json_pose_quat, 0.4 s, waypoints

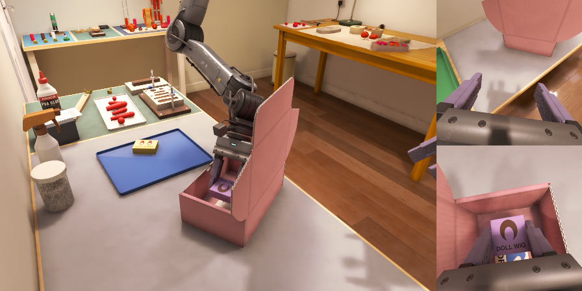R 470 -184 92, 53 -20 -83, -35 -94 0, 56. L 508 222 231, 11 -80 -59, -96 7 -27, 94. Base. Camera 1064 -110 580, -84 -13 -52, -15 99 0
{"right": {"position": [0.470, -0.184, 0.092], "rotation": [0.055, 0.940, -0.171, 0.289], "gripper": 0.056}, "left": {"position": [0.508, 0.222, 0.231], "rotation": [0.236, 0.563, -0.692, 0.386], "gripper": 0.094}, "base": [0.000, 0.000, 0.000]}

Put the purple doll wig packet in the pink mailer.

{"right": {"position": [0.473, -0.176, 0.046], "rotation": [0.054, 0.940, -0.173, 0.290], "gripper": 0.052}, "left": {"position": [0.507, 0.221, 0.231]}}
